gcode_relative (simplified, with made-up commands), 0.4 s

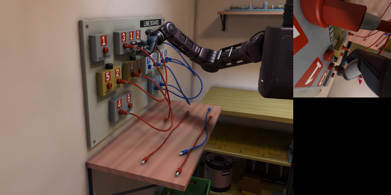R 603 -123 410, 61 76 22, 2 26 -97, 2, tips 10 30 104, 13 50 105, 6 38 52, -8 37 47, -18 35 43. Base. Camera 298 962 547, 21 -93 -30, -98 -22 0

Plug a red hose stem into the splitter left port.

G91 G1 X-6.2 Y1.4 Z0.8 A-0.6 B-3.6 C-1.2 S0.0
M100 (thumb) -7.7 -31.4 15.6
M100 (index) -7.3 31.9 17.9
